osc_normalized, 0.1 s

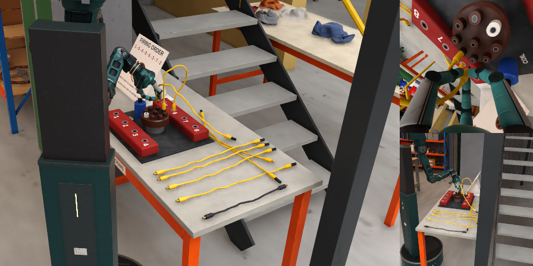R 452 -208 1012, 27 -45 -85, 63 75 -20, 10, tips 0 -15 151, 10 6 151, -12 7 151. Base. Camera -1489 -390 1952, 87 -1 -50, 2 -100 6

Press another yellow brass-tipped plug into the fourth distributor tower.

[-0.001, -0.003, -0.003, -0.010, 0.003, 0.000, 0.78, 0.000, 0.000, 0.000, 0.000, 0.000, 0.000, 0.000, 0.000, 0.000, 0.000, 0.000, 0.000]
